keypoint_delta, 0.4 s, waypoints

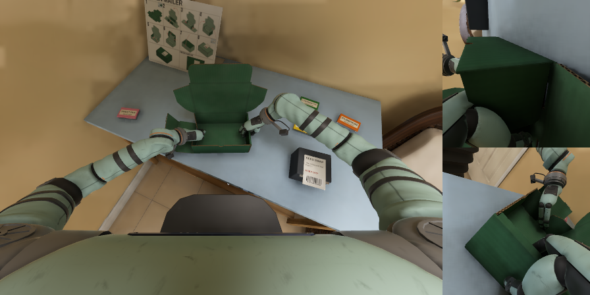R 119 563 323, 0 100 -1, -100 0 -2, 5, tips 13 36 101, 17 53 105, 4 54 104. L -101 569 343, -1 72 70, -100 0 -1, 0, tips 14 -31 103, 18 -44 106, 4 -43 105. Base. Head 0 57. Camera 1340, 0 91 43, 100 0 0

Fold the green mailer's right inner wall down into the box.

R502503501505500500496501500t500495502i500496499m500499499 L499506501481496502521496503t499512500i500486499m500486500 B500500500
